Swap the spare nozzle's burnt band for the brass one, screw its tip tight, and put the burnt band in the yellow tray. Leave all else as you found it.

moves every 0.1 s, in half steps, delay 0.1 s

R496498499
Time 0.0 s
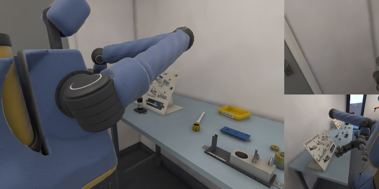C517 R426539518477515596592535517152t500408677i515590678m485590678e550489454

B496499500
B487498500
B474496500
B461493500
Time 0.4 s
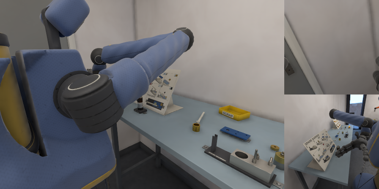C517 R425539516476515596592536517152t500408677i515590678m485590678e549490452

R491496491 B451491500
B444490500
B439490500
B438490500
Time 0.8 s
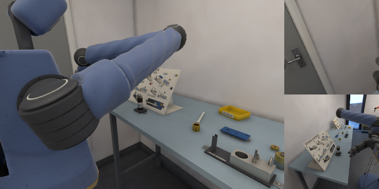C517 R410539498476514596592535517152t500408677i515590678m485590678e536489436

B440490500
B446490500
B454492500
B464494500
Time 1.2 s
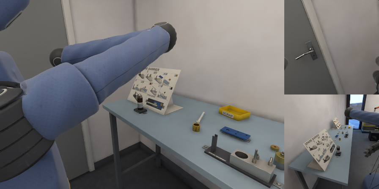C517 R395539478477514596592535517152t500408677i515590678m485590678e521490416

B478496500
hold
hold
hold
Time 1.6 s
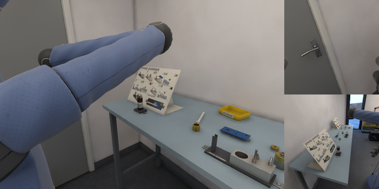C517 R390539472477515596592536517152t500408677i515590678m485590678e515491407

hold
hold
hold
hold
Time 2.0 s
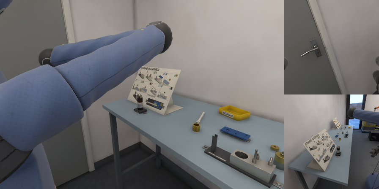C517 R390539472476514596592536517152t500408677i515590678m485590678e514490407

hold
R500498498497500505500t500505500i500495500m500495500
R506498499494502511500t500512500i500488500m500488500
R516500500487504520500i500489500m500489500
